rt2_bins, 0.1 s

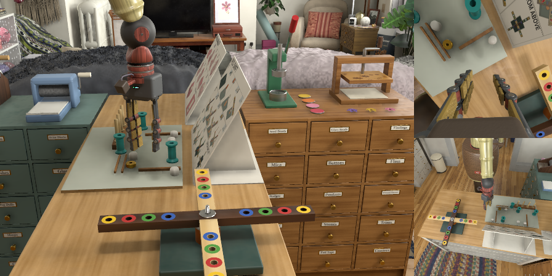R 537 147 134, 0 -1 -100, 90 -44 1, 45. Base. Camera 658 -956 574, 3 93 -37, 100 -4 -1

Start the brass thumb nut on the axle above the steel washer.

0 119 145 126 128 128 142 169 128 128 128
